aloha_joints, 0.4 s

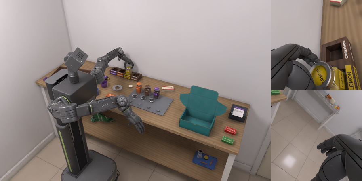R joints 124 26 -112 95 85 -67 71, 576 -65 311, 0 0 -100, 100 0 0, 81, tips 13 -10 103, 18 89 104, 3 90 105, -11 90 102, -24 88 86. L joints 106 126 -97 35 113 -69 -66, -16 807 110, -1 -1 -100, -86 -52 1, 51, tips 12 -6 105, 20 -70 105, 6 -70 106, -8 -36 47, -18 -35 43. Torso joints 752. Base. Camera 1113 -963 1348, -41 69 -59, 87 50 -2
[1.856, 2.192, -1.694, 0.607, 1.967, -1.196, -1.157, 0.63, 0.012, -0.006, 0.105, 0.020, -0.070, 0.105, 0.006, -0.070, 0.106, -0.008, -0.036, 0.047, -0.018, -0.035, 0.043, 2.161, 0.459, -1.958, 1.664, 1.477, -1.167, 1.234, 1.00, 0.013, -0.010, 0.103, 0.018, 0.089, 0.104, 0.003, 0.090, 0.105, -0.011, 0.090, 0.102, -0.024, 0.088, 0.086, 0.752, 0.000, 0.000, 0.000]

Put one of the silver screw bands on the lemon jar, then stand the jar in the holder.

[1.418, 2.354, -1.888, 1.214, 1.701, -0.576, 0.206, 0.75, 0.012, -0.003, 0.105, 0.020, -0.076, 0.105, 0.006, -0.076, 0.106, -0.008, -0.035, 0.050, -0.018, -0.034, 0.046, 2.161, 0.457, -1.959, 1.660, 1.479, -1.166, 1.232, 1.00, 0.013, -0.010, 0.103, 0.018, 0.089, 0.104, 0.003, 0.090, 0.105, -0.011, 0.090, 0.102, -0.024, 0.088, 0.086, 0.752, 0.000, 0.000, 0.000]
